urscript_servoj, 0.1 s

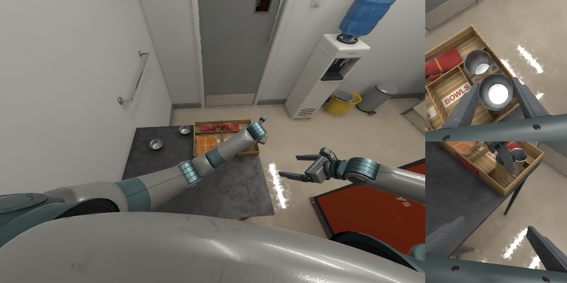R joints 52 81 -93 128 47 -31 17, 439 -338 981, 38 39 -84, 71 -70 0, 126. L joints 30 -11 -51 80 0 -82 35, 620 -171 917, 47 -15 -87, -31 -95 0, 64. Torso joints 914. Base. Head 7 57. Camera 124 4 1625, 53 7 -84, 12 -99 0
servoj([0.9058, 1.4188, -1.6195, 2.2360, 0.8290, -0.5380, 0.2976]) # right
rq_move(4) # right
servoj([0.5237, -0.1843, -0.8846, 1.3958, 0.0046, -1.4342, 0.6158]) # left
rq_move(128) # left
set_torso([0.914])
set_base([0.000, 0.000, 0.0000])
set_head([0.1204, 0.9990])

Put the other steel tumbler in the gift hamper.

servoj([0.5117, -0.1827, -0.8893, 1.3573, -0.0034, -1.3856, 0.6200]) # left
rq_move(141) # left
set_base([0.000, 0.000, 0.0002])
